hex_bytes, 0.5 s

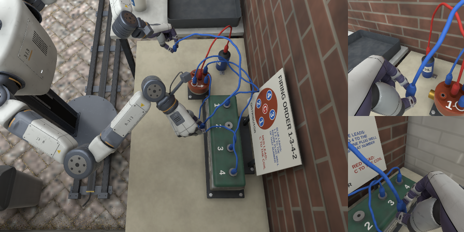R 66 786 263, 54 84 10, 32 -10 -94, 4, tips 16 34 124, 17 60 125, 7 45 62, -10 42 56, -22 41 51. L -28 799 604, 43 86 -27, -65 9 -76, 3, tips 16 -34 124, 17 -60 126, 7 -45 63, -10 -43 56, -22 -42 51. Base. Camera 1031, -3 93 36, 100 3 0

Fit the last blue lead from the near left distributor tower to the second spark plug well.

9BB783BC281E961995FFF8008008008008008008008008008008008008008008008F37B6B497DC9C7689FFF800800800800800800800800800800800800800800800800800800
